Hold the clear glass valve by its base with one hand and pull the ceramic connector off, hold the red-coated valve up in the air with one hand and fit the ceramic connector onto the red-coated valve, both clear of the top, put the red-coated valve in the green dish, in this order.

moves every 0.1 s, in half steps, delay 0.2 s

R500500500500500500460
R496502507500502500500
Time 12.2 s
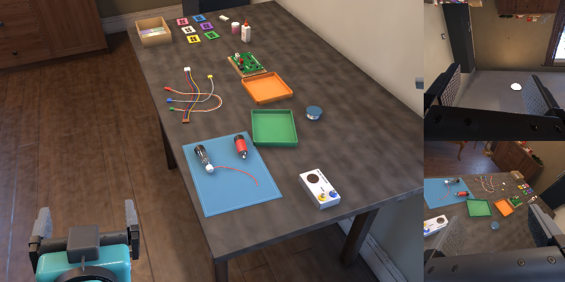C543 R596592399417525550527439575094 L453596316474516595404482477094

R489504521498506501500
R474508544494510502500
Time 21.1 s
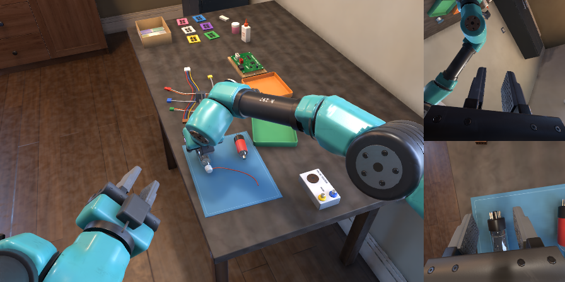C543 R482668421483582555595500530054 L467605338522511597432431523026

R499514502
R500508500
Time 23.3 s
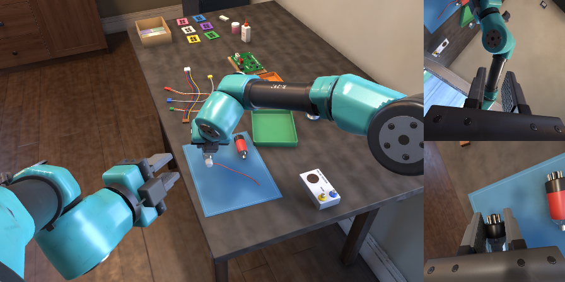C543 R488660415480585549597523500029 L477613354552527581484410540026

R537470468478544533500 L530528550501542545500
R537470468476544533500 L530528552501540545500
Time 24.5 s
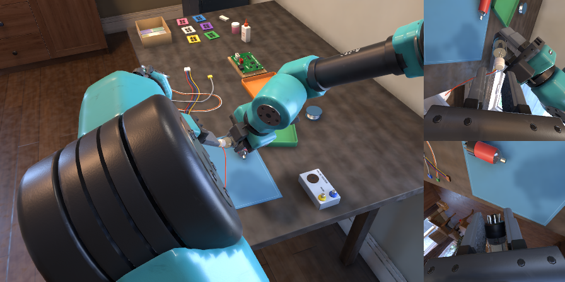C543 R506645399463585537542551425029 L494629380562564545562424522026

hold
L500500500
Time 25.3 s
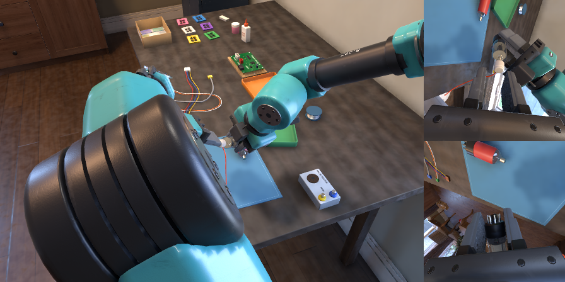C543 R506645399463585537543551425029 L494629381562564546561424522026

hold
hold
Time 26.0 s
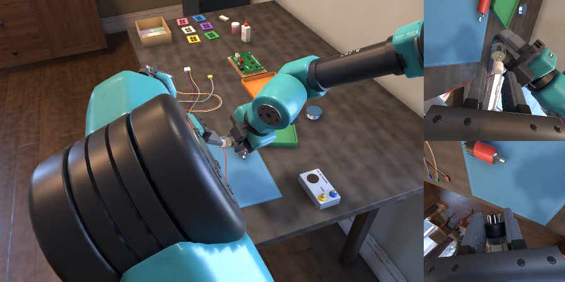C543 R506645399463585537543551425029 L495630382562564546561424522026

L512510513
L509510512
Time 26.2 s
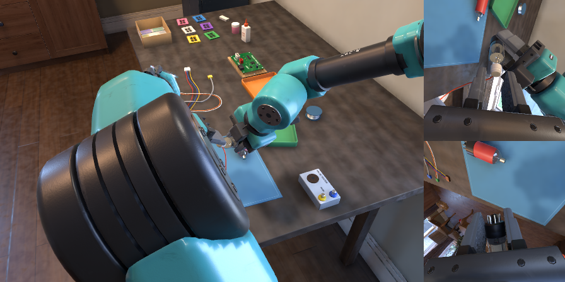C543 R506645399463585537543551425029 L497630383563563545561424522026

L507508511
L506506509
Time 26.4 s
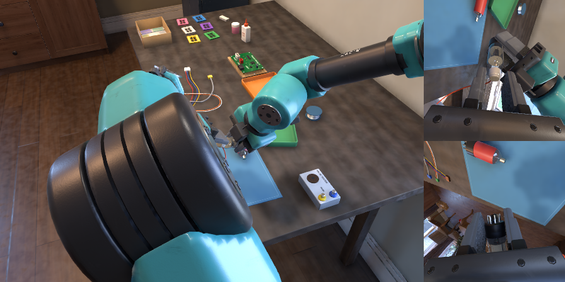C543 R506645399463585537543551425029 L498631384563563545561424522026

L503504505
hold
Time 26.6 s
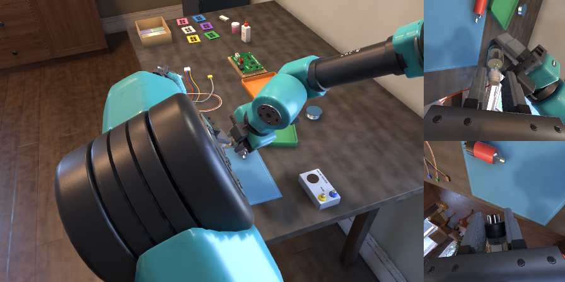C543 R506645399463585537543551425029 L499632385563563545561424522026

hold
L500500500500500500474
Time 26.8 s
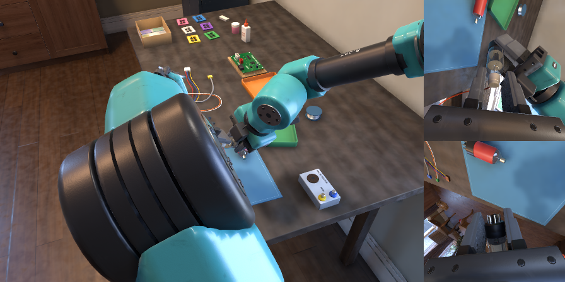C543 R506645399463585537543551425029 L499632386563563545561424522026

hold
hold
hold
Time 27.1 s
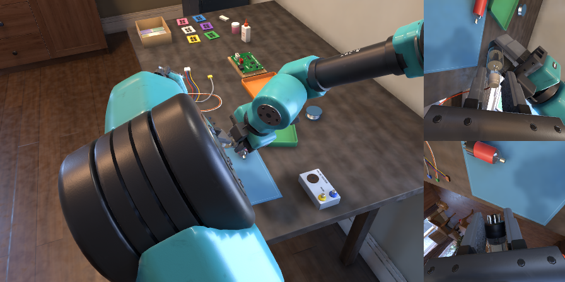C543 R506645399463585537543551425029 L499632386563563545561424522019

hold
hold
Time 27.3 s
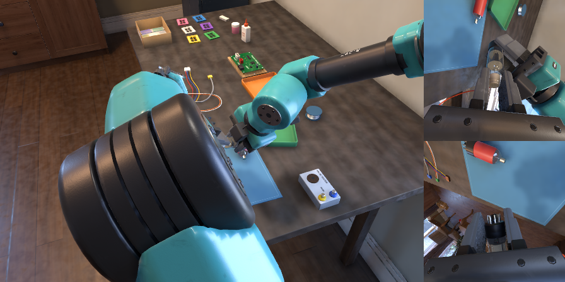C543 R506645399463585537543551425029 L499632386563563545561424522017

L499498498
L497496495
L493492489
L490488486
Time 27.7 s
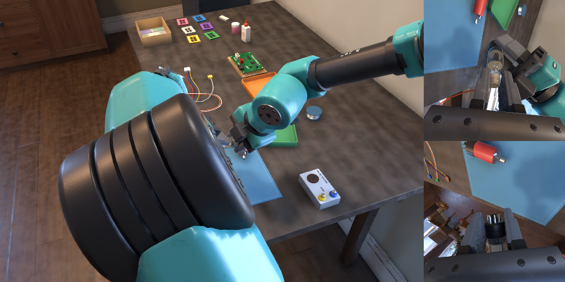C543 R506645399462585537543551425029 L499632386563563545561424522017

L485482481
L481480476
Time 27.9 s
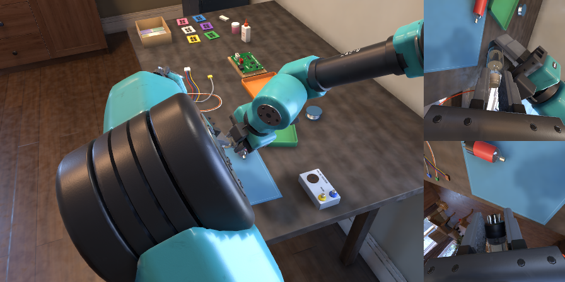C543 R506645398462585537543551426029 L499632385563563546561424522017

R501500502 L484484479
L490488486
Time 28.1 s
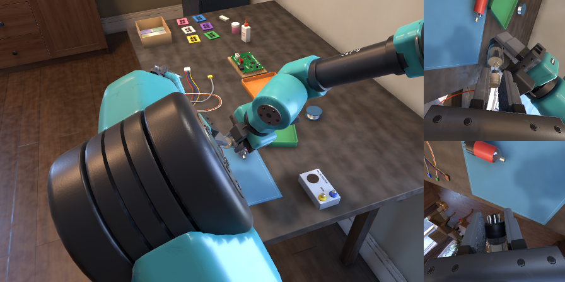C543 R506645399462585537543551425029 L497630383563563546561424522017

L496494493
L499498498
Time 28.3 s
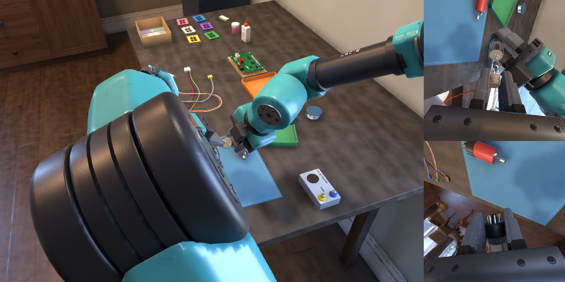C543 R506645399463585537543551425029 L495628381563563546561424522017

hold
hold
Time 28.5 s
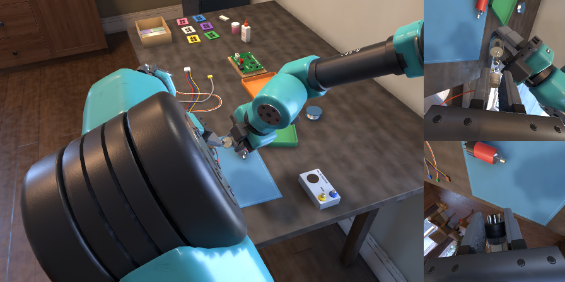C543 R506645399463585537543551425029 L495628380563563545561424522017

R495504503503494497500 L497496495
R488510509508484490500 L493490487499500498500
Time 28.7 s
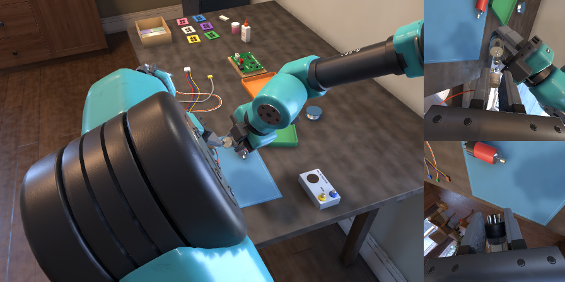C543 R506645399463585537543551425029 L495628380563563545561424522017

R478518518514472482500 L486484471497502495500
R469522525518464475500 L484480455492504492500
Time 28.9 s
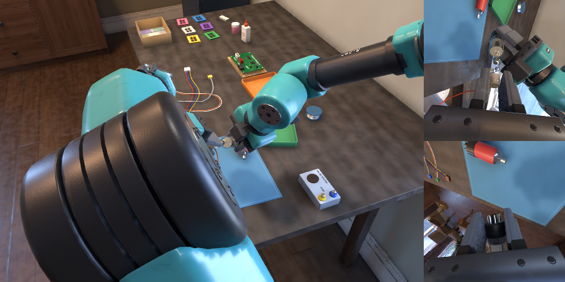C543 R506646400463585537546551428029 L494627379563563545561424522017

R464526530523456469500 L483480442487504491500
R463528532525454469500 L485482442484506488500
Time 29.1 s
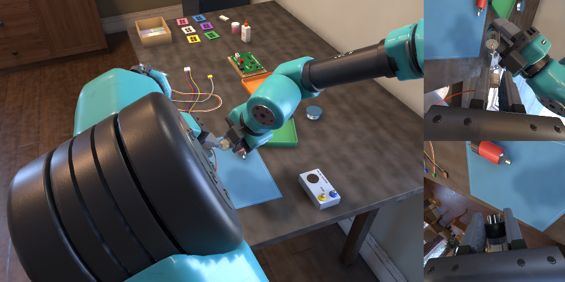C543 R503648402465586538558551437029 L493625375565562544559423523017

R463528532525452469500 L490486453487506489500
R461528533524452467500 L494492469492504492500
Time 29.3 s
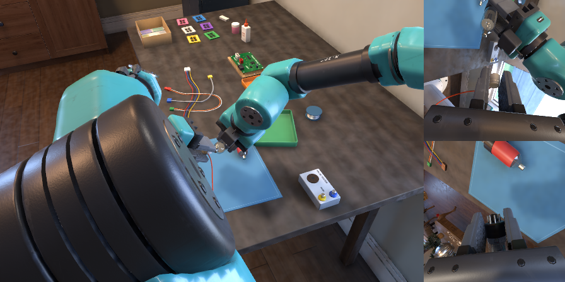C543 R499651405469587539574548453029 L491623369567562540557422526017

R461528533524452467500 L496496485
R461530533527452468500
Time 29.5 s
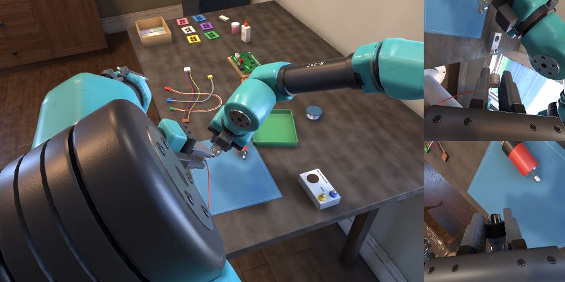C543 R496654408471587541584544467029 L490622365570561536554421528017

R463526532527452468500 L502500499
R461528533525454469500
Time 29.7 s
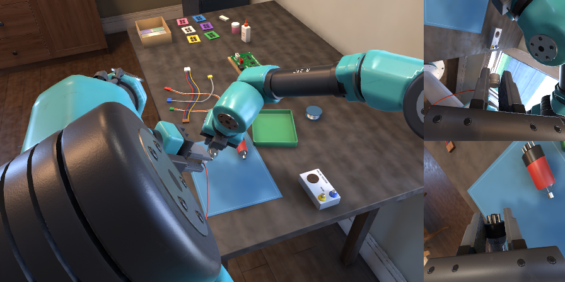C543 R492657411475586544593534487029 L490621363571561535553421529017

R462528530522458472500
R470528527518464475500
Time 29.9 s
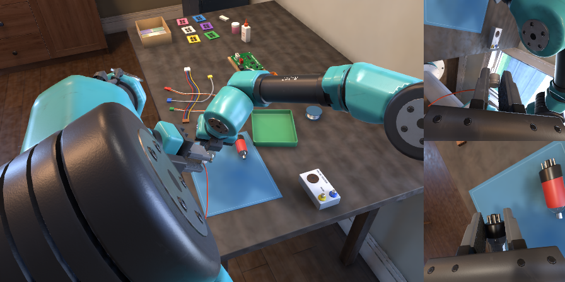C543 R487660416477584548597520512029 L490621363571561535553421529017

R480528518514474484500
R487532512510484491500
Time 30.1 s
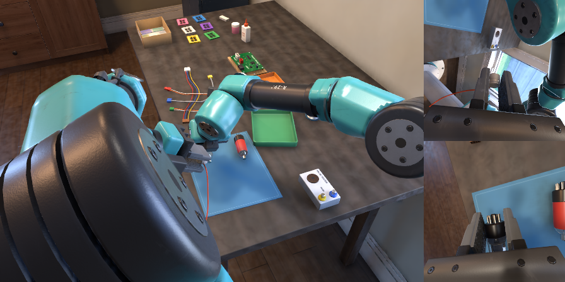C543 R483664419478583551596508527029 L490621363571561535553421529017

R494530508
R497528503
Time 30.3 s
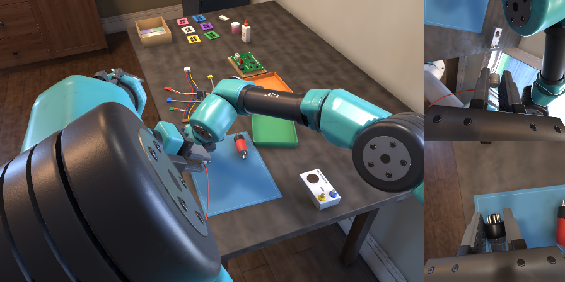C543 R481666420478582553594503535029 L490621363571561535553421529017

R499522502
R500514500500500500525
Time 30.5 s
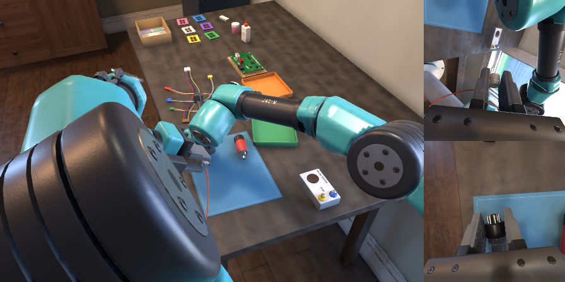C543 R481669421478581554593500537029 L490621363571561535553421529017

R500506500
hold
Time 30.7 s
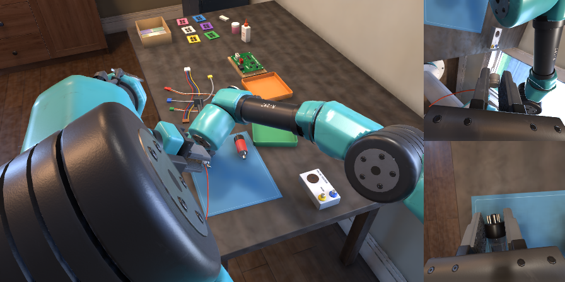C543 R480672422478581554593501537029 L490621363571561535553421529017

hold
hold
